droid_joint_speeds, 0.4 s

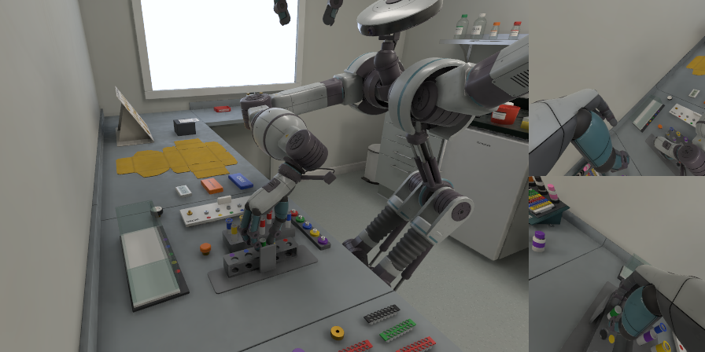R joints 108 -3 -92 99 37 -84 85, 597 361 75, 9 5 -99, 93 35 10, 21, tips 21 38 153, 33 79 155, 9 79 154. L joints 39 117 26 108 113 -80 29, 534 427 583, 0 0 -100, -100 0 0, 36, tips 21 -19 153, 22 -97 154, 8 -54 93. Torso joints 427. Base. Camera 704 1020 544, -15 -90 -40, -99 16 1

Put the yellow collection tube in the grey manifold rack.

[0.07, 0.04, 0.10, 0.04, 0.10, 0.00, -0.11, 0.83, 0.000, 0.000, 0.000, 0.000, 0.000, 0.000, 0.000, -0.003, 0.000, -0.01, 0.00, -0.01, 0.01, -0.01, 0.01, 0.00, 0.69, 0.000, 0.000, 0.000, 0.000, 0.000, 0.000, 0.000, 0.000, 0.000, 0.005, 0.000, 0.000, 0.000]
